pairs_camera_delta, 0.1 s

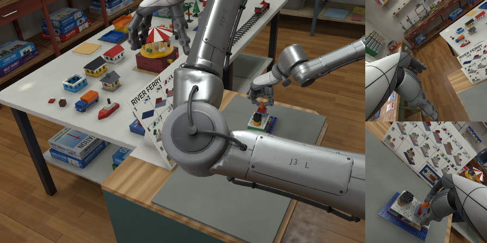R 302 -63 1399, 16 76 63, -90 -15 41, 2, tips 18 38 123, 18 65 124, 7 48 68, -11 47 60. L -42 -173 828, 6 80 60, 90 21 -37, 104, tips 9 10 133, 25 -112 135, 6 -113 135, -11 -113 131. Base. Camera 957, -6 -80 -60

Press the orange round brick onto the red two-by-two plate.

R: position x=+7 y=+3 z=+10 rotation rx=+0.3 ry=+0.2 rz=-0.4 grip=-2 thumb thumb_x=+0 thumb_y=+8 thumb_z=-2 index index_x=+1 index_y=-8 index_z=-3 middle middle_x=+0 middle_y=+0 middle_z=+0 ring ring_x=+0 ring_y=-1 ring_z=+0 | L: position x=-1 y=+0 z=+0 | base forward=+0 left=+0 turn_left=+0.0
